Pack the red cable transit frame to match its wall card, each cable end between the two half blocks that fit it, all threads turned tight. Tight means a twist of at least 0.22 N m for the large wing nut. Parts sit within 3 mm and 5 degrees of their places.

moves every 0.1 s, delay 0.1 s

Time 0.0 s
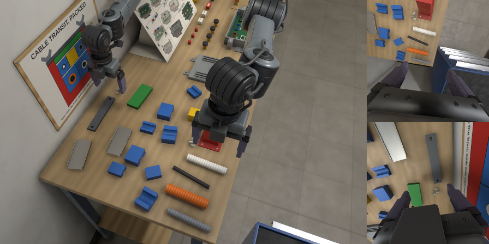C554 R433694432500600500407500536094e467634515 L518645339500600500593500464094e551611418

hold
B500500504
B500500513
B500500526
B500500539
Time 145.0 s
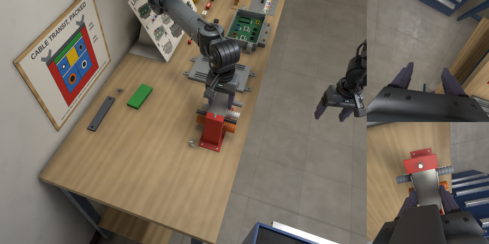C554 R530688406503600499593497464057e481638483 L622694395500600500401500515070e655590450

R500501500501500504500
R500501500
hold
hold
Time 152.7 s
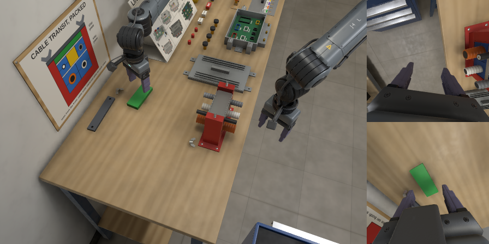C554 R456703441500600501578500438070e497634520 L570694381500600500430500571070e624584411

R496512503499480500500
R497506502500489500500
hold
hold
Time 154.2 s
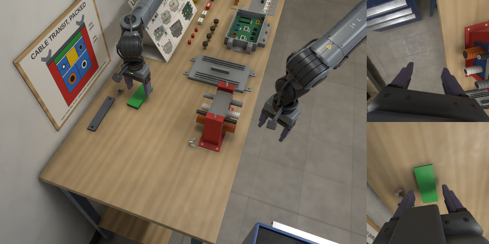C554 R455713442500600500589500454070e488634521 L570694381500600500430500571070e624584411

R500521501
R500516500
R500509500
hold
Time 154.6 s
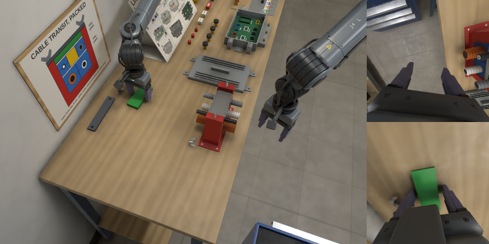C554 R455720442500600500589500454070e484633520 L570694381500600500430500571070e624584411

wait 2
R500500500500500500460
R500500500500500500460
R500500500500500500460
hold
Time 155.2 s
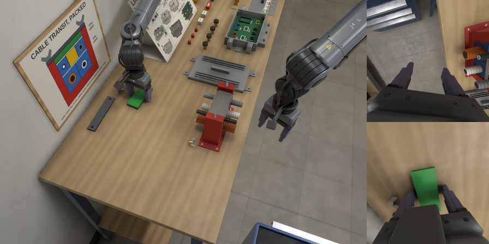C554 R456720442500600500589500454056e484633520 L570694381500600500430500571070e624584411

R500500500500500500460
R500500500500500500490
R501492500499501501490
R503479498496502502490
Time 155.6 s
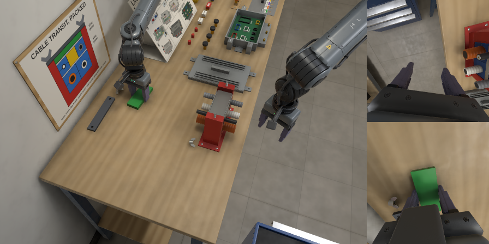C554 R456720442500600500589500454049e484633520 L570694381500600500430500571070e624584411

R510466495492502503500
R519457490487502505500
R530457484485499505500e495491533
R540463478486495504500e481492523
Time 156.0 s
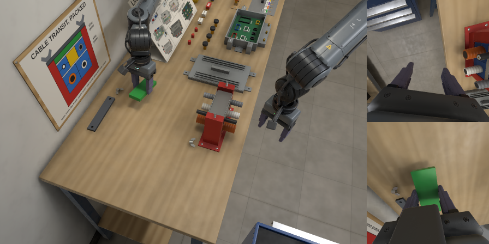C554 R464702438493598483588498453049e486631533 L570694381500600500430500571070e624584411

R546469473489493503500e470494508
R547474471491493503500e465497492
R548477470493495501500e470500478
R549478470495497500500e478503467
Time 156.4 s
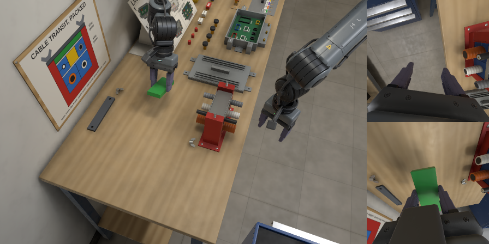C554 R484690425491594468592496461049e471629531 L570694381500600500430500571070e624584411

R549478471498499499500e491506459
R550479473501500498500
R552480475504501496500
R553481477507501495500
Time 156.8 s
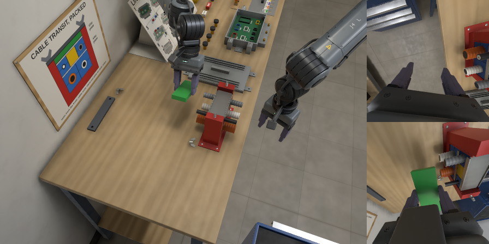C554 R503681414492594468592494462049e469631517 L570694381500600500430500571070e624584411

R554484480511499494500
R553487483515497492500
R543496488514496492500
R526509495510496495500
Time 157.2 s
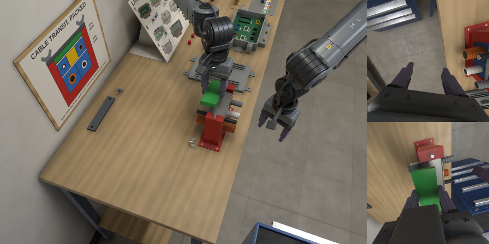C554 R526675406504599485592491462049e490634500 L570694381500600500430500571070e624584411

R509514500505497498500
R502508500
hold
hold
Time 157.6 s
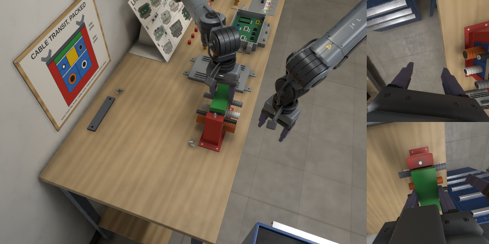C554 R530679405507599492593491465049e500633495 L570694381500600500430500571070e624584411

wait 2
R499503500501500499500
R499506500
R500505501
R501503502501500500500
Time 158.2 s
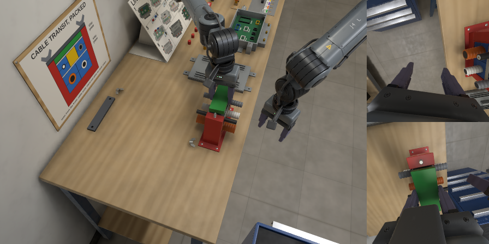C554 R530681405508599493593490465049e500633496 L570694381500600500430500571070e624584411

R501504501502500500500
R500505500503500499500
R500505499503500499500
R500504499
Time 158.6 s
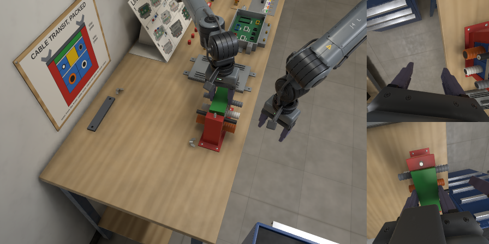C554 R530683405509600496593490464049e502633494 L570694381500600500430500571070e624584411

R498502500
R497501501
R499502500501500503500
R500503500502500505500
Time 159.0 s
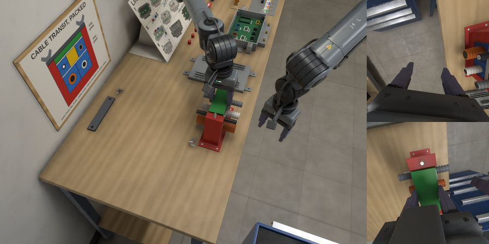C554 R530684405509600497593491464049e501633494 L570694381500600500430500571070e624584411

R500503499
R501503499
R500502500501500501500
R499500500501500503500
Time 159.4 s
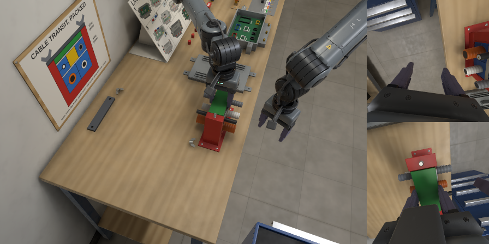C554 R530685405505600499593495464049e500633492 L570694381500600500430500571070e624584411

R499501500501500503500
R500502500501500502500
R500502500
hold
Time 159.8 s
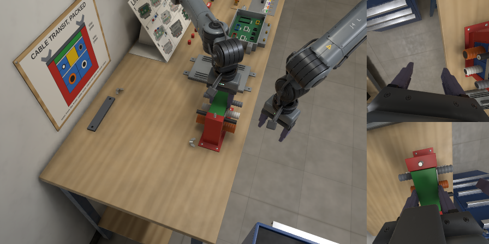C554 R530686405500600501593500464049e499632490 L570694381500600500430500571070e624584411

hold
R499501500500500500510
R500501500500500500508
hold
hold
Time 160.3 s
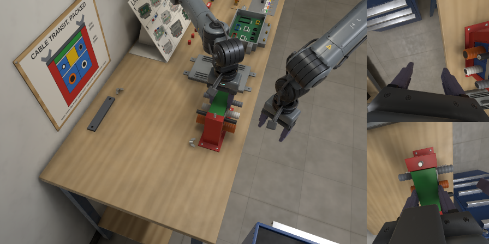C554 R530686405500600500593500464049e498632490 L570694381500600500430500571070e624584411

hold
R500501500
R500494500
R500481500
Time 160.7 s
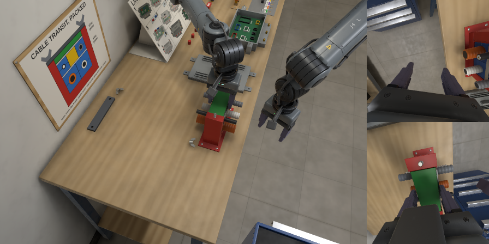C554 R530686405500600500593500464057e499632490 L570694381500600500430500571070e624584411

R492473501500507500500
R478476503501518500500
R465488505501527500500
R459502506500533500500e482503512
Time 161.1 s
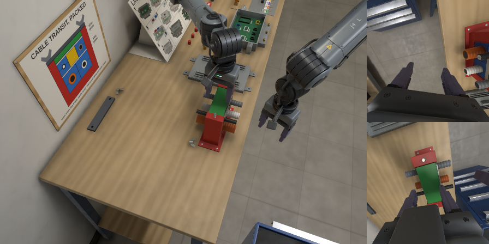C554 R523676406501600501585500448057e496633493 L570694381500600500430500571070e624584411

R456512507500536500500
R455514506500536500500
R456514506500536501500
R456514506500536501500
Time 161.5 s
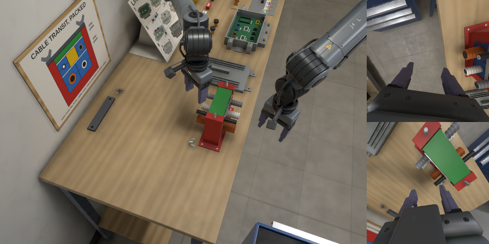C554 R504681409501600500546500411057e490634499 L570694381500600500430500571070e624584411

R455515506500536500500
R455514506500536500500
R456514506501536501500
R456514506500536501500
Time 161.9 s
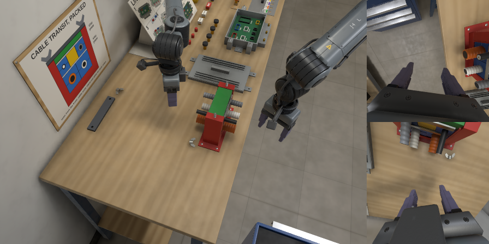C554 R487686412501600500498500400057e489634501 L570694381500600500430500571070e624584411

R455513506500536501500
R455514506500536500500
R455513505500536500500
R456514506500536501500
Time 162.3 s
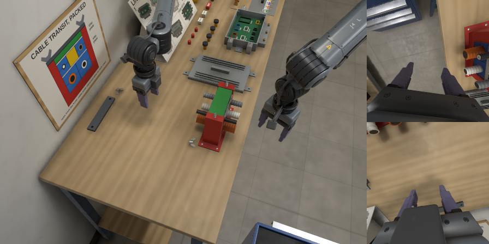C554 R467692415501600500446500416057e489634500 L570694381500600500430500571070e624584411

R455514506500536501500
R456513506501536500500e498497477
R456513505501536500500
R455513505500536501500
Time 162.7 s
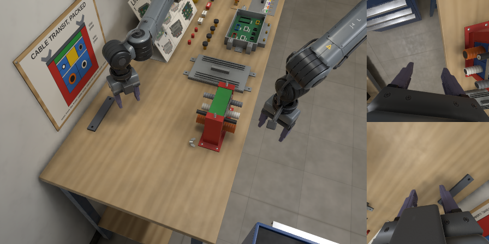C554 R447699418501600500409501458057e489633493 L570694381500600500430500571070e624584411

R455513506500535501500
R457513506501534501500
R463511505501530501500
R472508504500523501500
